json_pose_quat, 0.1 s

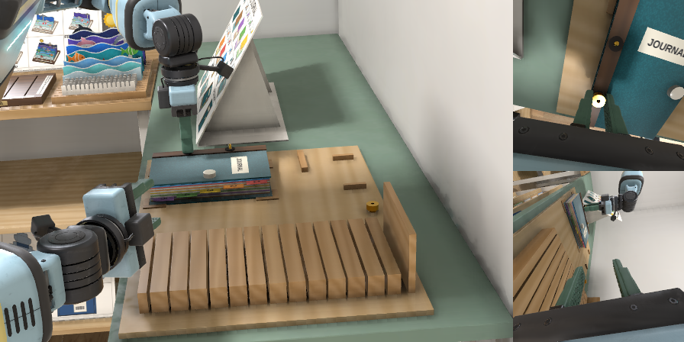R 335 -126 145, 36 93 -8, -8 12 99, 45. L 377 317 64, 0 -1 -100, 5 -100 1, 19. Base. Camera 446 -1199 628, 4 92 -38, 100 -6 -5
{"right": {"position": [0.335, -0.126, 0.145], "rotation": [0.165, 0.094, 0.730, 0.657], "gripper": 0.045}, "left": {"position": [0.377, 0.317, 0.064], "rotation": [0.003, 1.000, 0.026, 0.001], "gripper": 0.019}, "base": [0.000, 0.000, 0.000]}

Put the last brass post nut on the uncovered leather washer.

{"right": {"position": [0.335, -0.125, 0.145]}, "left": {"position": [0.377, 0.317, 0.065], "rotation": [0.000, 0.977, -0.213, 0.004], "gripper": 0.000}}
